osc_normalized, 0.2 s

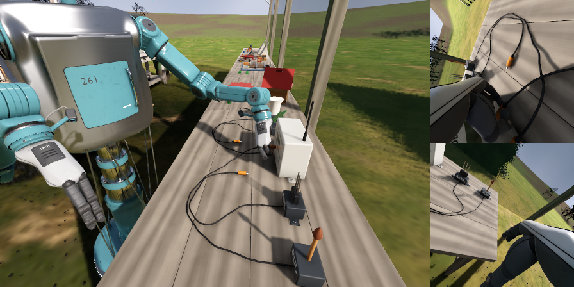R 429 -245 153, 0 0 -100, 100 0 0, 96, tips 15 -12 123, 21 106 124, 4 106 125. L 592 315 37, 23 34 -91, -42 88 22, 2, tips 18 -34 106, 19 -57 108, 7 -45 63. Base. Camera 816 -310 450, -53 69 -49, 80 60 -1

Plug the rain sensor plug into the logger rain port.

[0.000, 0.000, 0.000, 0.000, 0.000, 0.000, -1.00, 0.000, 0.000, 0.000, 0.000, 0.000, 0.000, 0.000, 0.000, 0.000, 0.000, 0.000, 0.000, 0.000, 0.000, 0.000, 1.00, -0.003, 0.015, 0.009, -0.003, -0.012, 0.009, 0.000, -0.002, -0.008, 0.000, 0.000, 0.000]
